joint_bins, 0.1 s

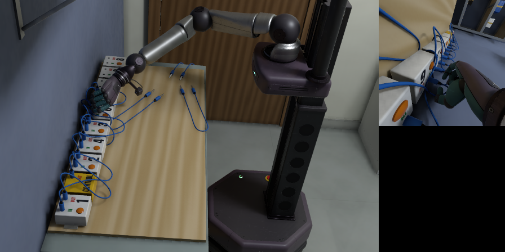R joints 28 100 78 71 -52 9 -120, 760 229 96, 88 18 -44, -20 98 0, 13, tips 18 27 108, 17 66 108, 7 44 73, -10 41 63, -21 39 59. Torso joints 789. Base. Camera 455 1613 1111, -4 -79 -61, -100 -1 7

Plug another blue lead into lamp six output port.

135 122 128 138 131 138 131 30 128 128 128 128 128 128 128 128 128 128 128 129 128 128 128 128 128 128 128
